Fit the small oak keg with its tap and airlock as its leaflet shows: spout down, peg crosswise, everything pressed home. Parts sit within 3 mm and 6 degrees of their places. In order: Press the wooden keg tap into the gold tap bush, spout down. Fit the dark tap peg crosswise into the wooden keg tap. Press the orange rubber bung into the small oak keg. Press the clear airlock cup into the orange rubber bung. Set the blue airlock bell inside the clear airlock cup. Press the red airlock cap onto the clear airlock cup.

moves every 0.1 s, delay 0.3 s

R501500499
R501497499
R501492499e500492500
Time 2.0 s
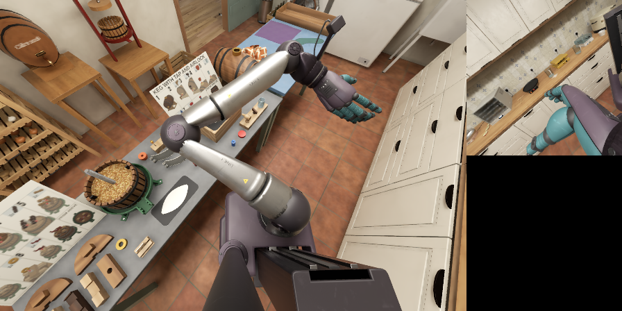C563 R592579338593533517517503401096t515488623i521606624m504606625r487607622l472604602e468584309

R502483498e500483500
R502474498e500475500
R502468498e501471500
R501468499e501471500
R501471499e500473500
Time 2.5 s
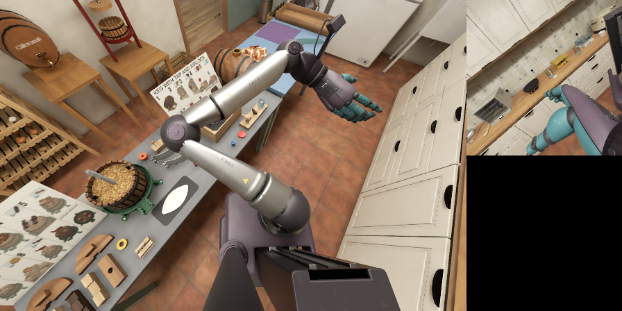C563 R592578338593533517517503401096t515488623i521606624m504606625r487607622l472604602e468583309

R501474499e500474500
R501474499e500475500
R501475499e500475500
R502475499e500475500
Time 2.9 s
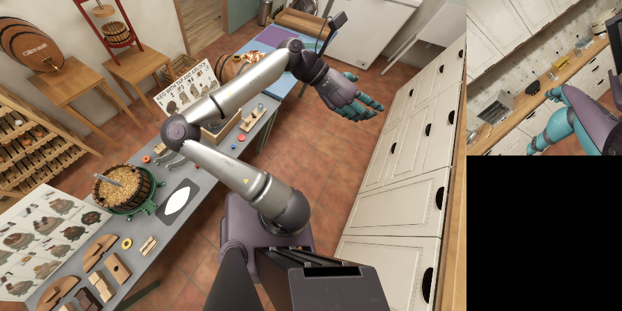C563 R592577338593533517517503401096t515488623i521606624m504606625r487607622l472604602e468582309

R502479499e499477500
R502486499e499482500
Re499491500
hold
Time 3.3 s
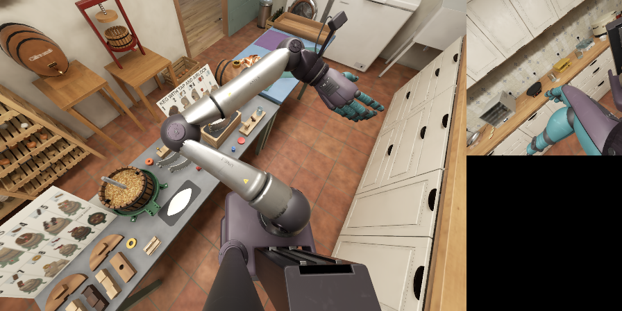C563 R592577338593533517517503401096t515488623i521606624m504606625r487607622l472604602e468583309

hold
R501499498
hold
hold
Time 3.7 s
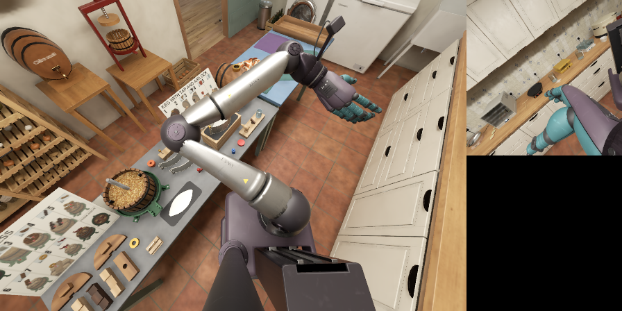C563 R592579338593533517517503401096t515488623i521606624m504606625r487607622l472604602e468584309

B503498504
B510495515
B521490530
B531485545
B541480557
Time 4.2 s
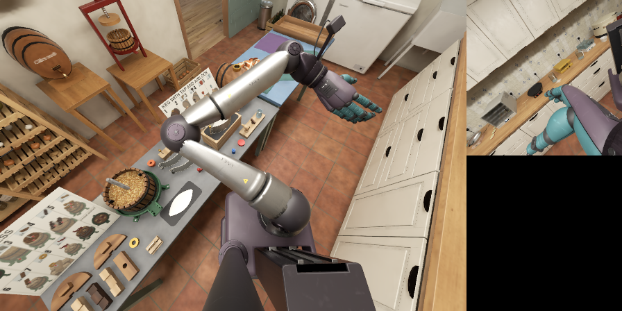C563 R592578338593533517517503401096t515488623i521606624m504606625r487607622l472604602e468584310

B547477566
B552476573
B554475577
B554476577
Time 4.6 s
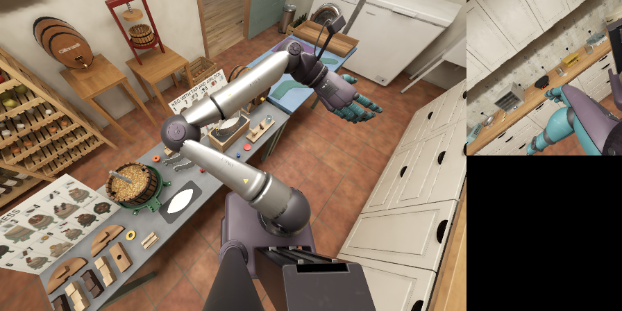C563 R592579338593533517517503401096t515488623i521606624m504606625r487607622l472604602e468584310

B551477572
B546479565
B539481555
B530485543
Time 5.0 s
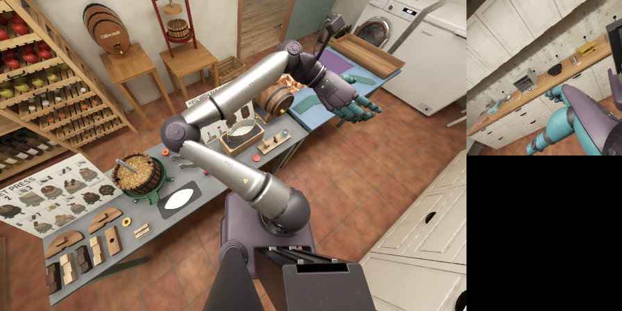C563 R592579338593533517517503401096t515488623i521606624m504606625r487607622l472604602e468584308

B519490528
B508496513
hold
hold
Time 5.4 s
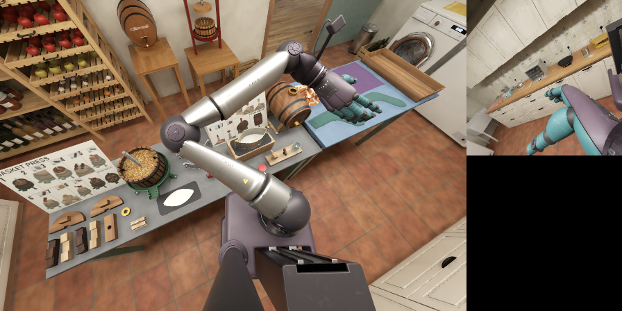C563 R592579337593533517517503401096t515488623i521606624m504606625r487607622l472604602e467584308

hold
hold
hold
hold
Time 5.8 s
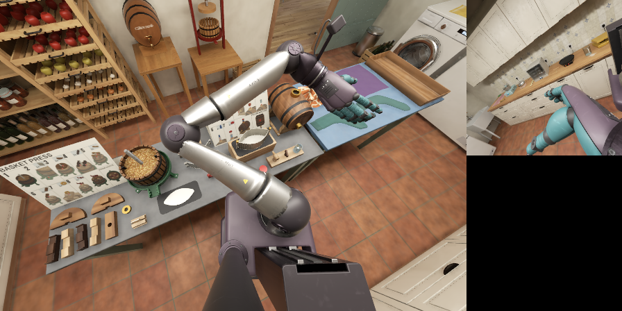C563 R592578338593533517517503401096t515488623i521606624m504606625r487607622l472604602e468584309

hold
hold
Rr500499500
Ri501500500m501500500r500482501l500495503
Ri502500500r501452490l503467506
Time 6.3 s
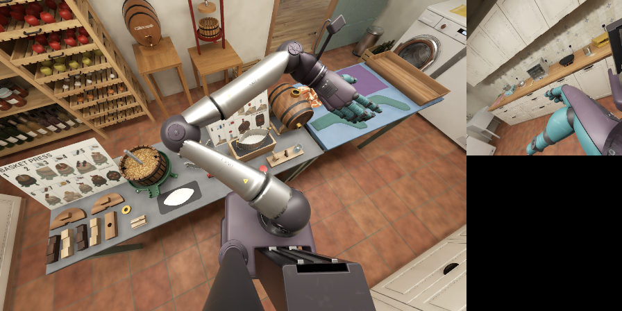C563 R592579338593533517517503401096t515488623i521606624m504606625r487607622l472604602e468584309

Ri502500500m502500500r502438461l507440489
Rr502456449l507443460
Rl502471455
Rr501498481
Rl501501489
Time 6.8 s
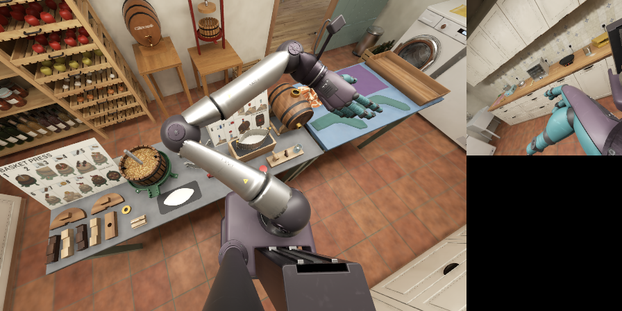C563 R592579338593533517517503401096t515488623i523605624m506606625r489547598l477555601e468584309

Rt500504501i501494501m500495500r500500495l501500495
R501503499500497503500t500512501i500485501m500488500
R500506499501494506500i500486501m500488500r500500499l500500499
R499510499502489510500t500513500i500489500m500488500
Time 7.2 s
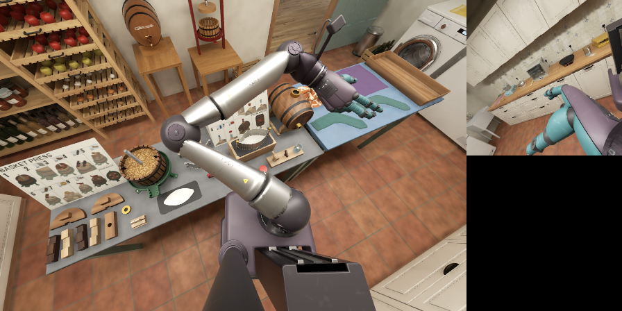C563 R592579338593533517517503401096t515488623i523606624m506606625r490540568l478539562e468584309

R499512499502486513500t500512500i500489500m500488500
R498516499502483515500t500513500i500490500m500488500
R498519500500481515500t500506500i500499500m500498500
R497523500498480514500t501518499i500493500m500493499r500501498l500500498
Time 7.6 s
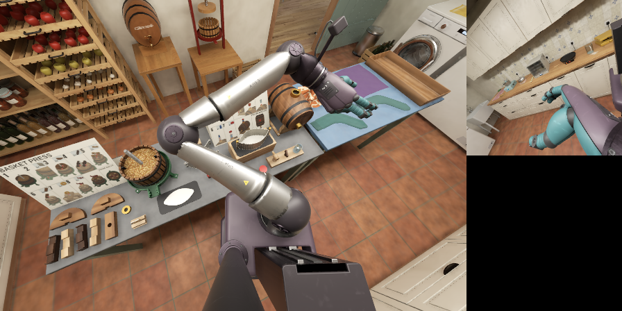C563 R592580338590538523522505403075t515501624i523590626m506593625r490540566l479539560e467581305

R496526501495479511500t500503500i500497500m500497500r500501500l501500500
R495529502494478509500t501517498i499489499m500489499r500500498l500500498e506475462
R495532503492478507500t499494500i500502499m500500501r500500501l500500501e507477465
R495533503492478506500i500503500m500502500e510477468
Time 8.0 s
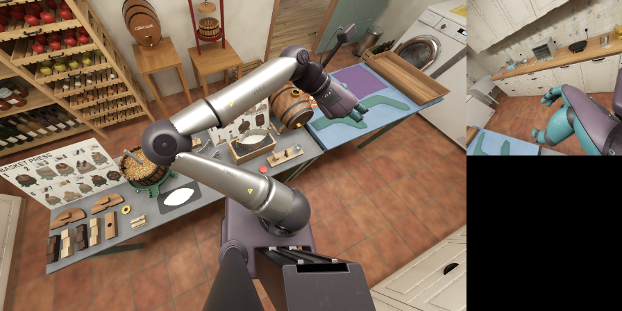C563 R590587339575552541541511410054t515514624i523582626m506584625r490540566l479539559e467569293

R495534503491478505500t499490501e512478472
R494534503491478505500
R494535503490478504500
R494536504490478504500
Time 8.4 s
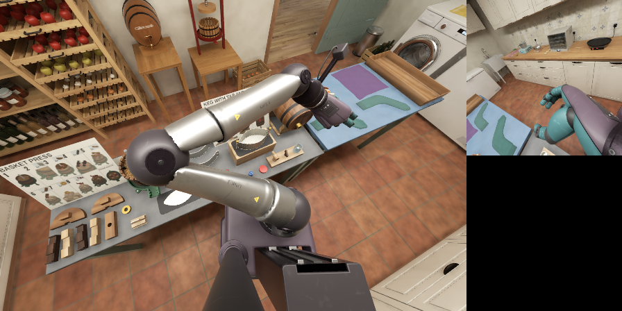C563 R587600341555564554565508424048t515516624i523579625m506580625r490540566l478539559e471559278

R495537505490477504500
R494538505491477504500
R494539505491478503500
R494541505490478503500
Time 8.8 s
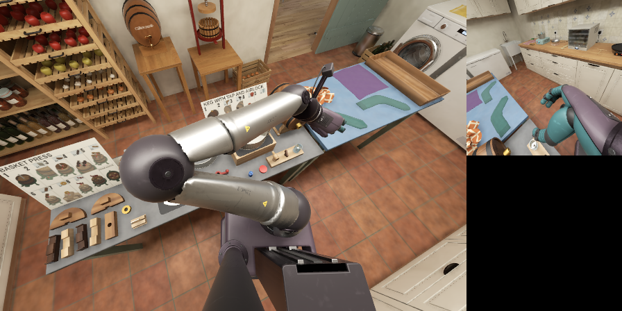C563 R584612343536573558582504443051t515514624i523580625m506581625r490541566l478539560e477551273

R494542506490478503500
R494544506490478504500
R494545506491478505500
R493547506492478505500
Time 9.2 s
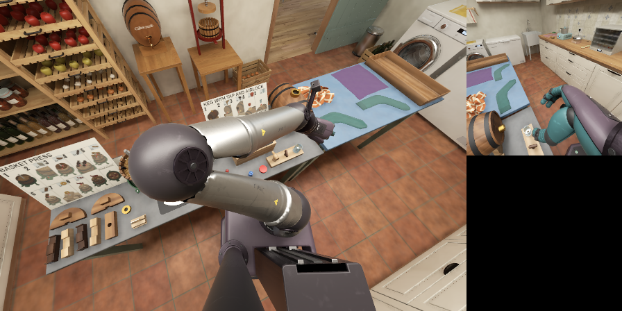C563 R581627345518581556594502467051t515513624i523580625m506581625r490541566l478539560e486543275

R493548506492478506500
R494549506493479505500
R494549507495480506500e538504559
R494552506496481506500
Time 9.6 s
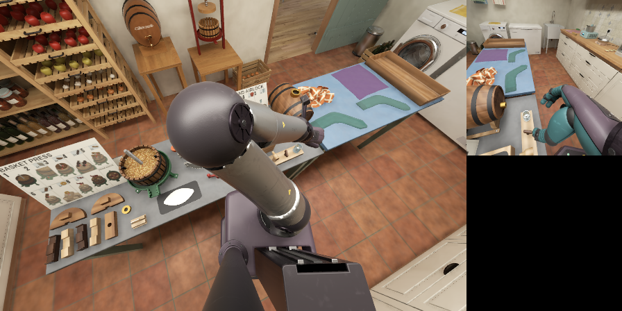C563 R578641347502586550599504489051t515513624i523580625m506581625r490541566l478539560e496538283

R491559506498481507500
R491565506499482507500
R491569506501483507500
R492570504502486505500
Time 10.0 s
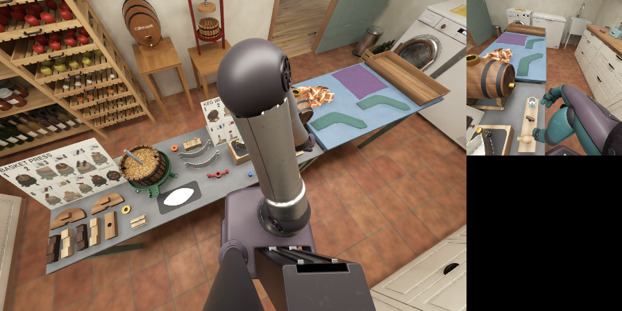C563 R575658349485589543599510513051t515513624i523580625m506581625r490541566l478539560e509538302

R494569502503490503500
R496563500503493501500e502583552
R499553499502497501500e500570536
R500540499
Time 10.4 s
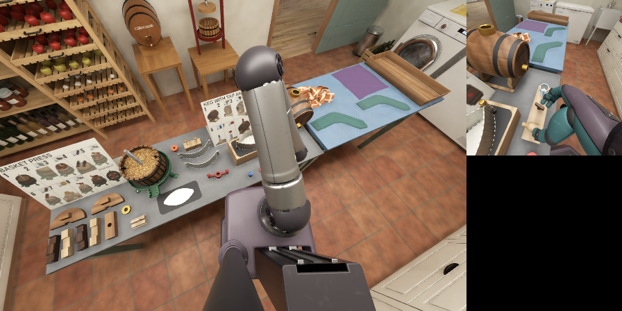C563 R570681352470587538593517533051t515513624i523580625m506581625r490541566l478539560e515558331

R501523499
hold
hold
hold
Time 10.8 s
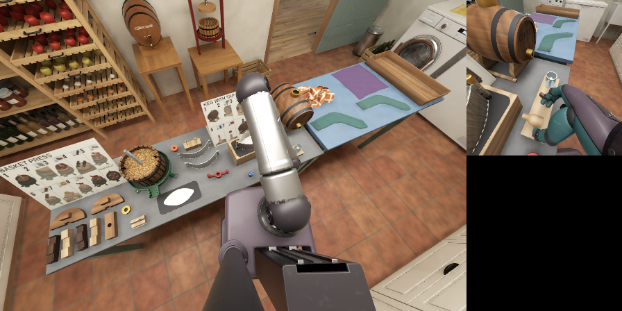C563 R569702352467586539590518539051t515513624i523580625m506581625r490541566l478539560e516586347

hold
hold
R501499499
R501499498
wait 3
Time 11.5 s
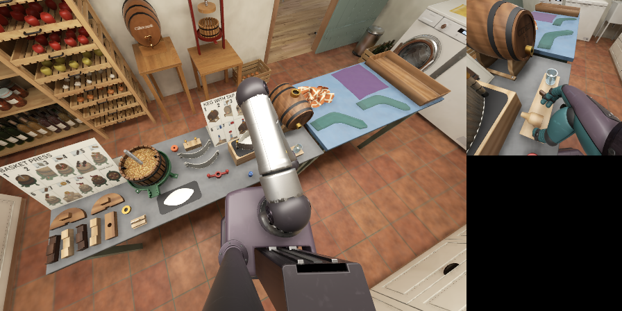C563 R569703352467586539590517539051t515513624i523580625m506581625r490541566l478539560e516586347

R499509502t500507500i500495500m500495500
R497517504500499500500
R495521506t500506500i500495500m500495500
R495517505t500505500i500495500m500495500
